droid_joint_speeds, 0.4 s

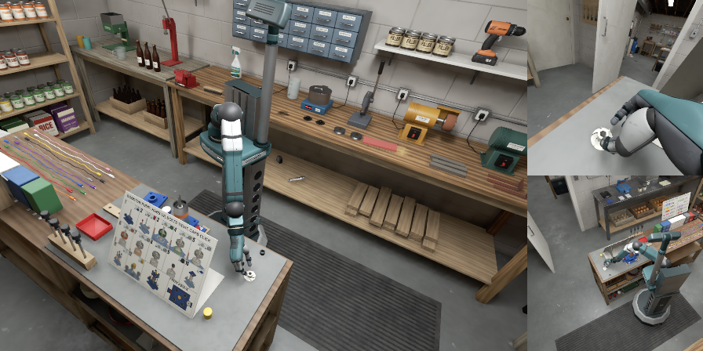R joints -57 55 96 -17 41, 389 570 57, -20 43 -88, 91 42 0, 15, tips 15 25 124, 16 68 125, 6 44 74. Torso joints 675. Base. Camera 857 1003 1008, -60 -52 -61, -70 70 9

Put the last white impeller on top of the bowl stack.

[-0.03, 0.14, -0.12, -0.03, 0.01, 0.84, 0.000, 0.000, 0.000, 0.000, 0.000, 0.000, 0.000, 0.000, 0.000, 0.000, 0.000, 0.000, 0.000]
